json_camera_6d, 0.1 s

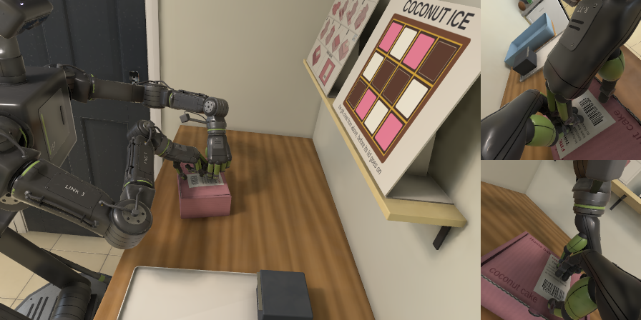R -155 46 1069, 15 80 58, 95 -28 14, 38, tips 15 20 124, 24 73 125, 6 74 126, -10 40 66, -21 39 59. L -94 50 1089, -10 81 58, -20 -59 78, 0, tips 15 -44 124, 23 -51 124, 7 -49 125, -10 -42 57, -22 -42 52. Base. Camera 706, 10 -85 -51
{"right": {"position": [-0.155, 0.046, 1.069], "rotation": [-0.269, -0.528, 0.805, 0.951, -0.276, 0.137], "gripper": 0.038, "thumb": [0.015, 0.020, 0.124], "index": [0.024, 0.073, 0.125], "middle": [0.006, 0.074, 0.126], "ring": [-0.010, 0.040, 0.066], "little": [-0.021, 0.039, 0.059]}, "left": {"position": [-0.094, 0.050, 1.089], "rotation": [-0.975, 0.032, -0.219, -0.195, -0.589, 0.784], "gripper": 0.000, "thumb": [0.015, -0.044, 0.124], "index": [0.023, -0.051, 0.124], "middle": [0.007, -0.049, 0.125], "ring": [-0.010, -0.042, 0.057], "little": [-0.022, -0.042, 0.052]}, "base": [0.000, 0.000, 0.000]}

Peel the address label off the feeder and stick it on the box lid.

{"right": {"position": [-0.150, 0.039, 1.065], "rotation": [-0.267, -0.531, 0.804, 0.961, -0.212, 0.179], "gripper": 0.038, "thumb": [0.015, 0.020, 0.124], "index": [0.024, 0.073, 0.125], "middle": [0.006, 0.074, 0.126], "ring": [-0.010, 0.040, 0.066], "little": [-0.022, 0.039, 0.059]}, "left": {"position": [-0.087, 0.045, 1.090], "rotation": [-0.975, 0.027, -0.221, -0.194, -0.598, 0.778], "gripper": 0.000, "thumb": [0.016, -0.058, 0.119], "index": [0.022, -0.048, 0.123], "middle": [0.006, -0.044, 0.122], "ring": [-0.010, -0.043, 0.056], "little": [-0.022, -0.042, 0.051]}, "base": [0.000, 0.000, 0.000]}
